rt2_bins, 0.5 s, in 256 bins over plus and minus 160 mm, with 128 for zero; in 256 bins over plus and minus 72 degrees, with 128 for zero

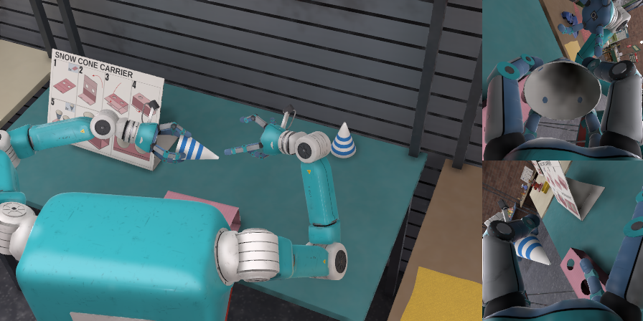R 467 -197 293, 44 85 -30, -30 -18 -94, 75, tips 0 -44 124, 96 0 109, 0 44 123, -96 0 109. L 414 -32 288, 1 -94 -33, 24 -32 92, 64, tips 0 39 123, 38 0 123, 0 -38 123, -38 0 123. Base. Camera -785 -452 1536, 67 15 -72, 15 -99 -7

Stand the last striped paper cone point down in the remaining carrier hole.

0 178 74 106 93 121 127 104 128 128 128 128 128 128 128 128 128 128 128 128 104 103 114 164 129 127 156 128 128 128 128 128 128 128 128 128 129 128 127 128 128 128
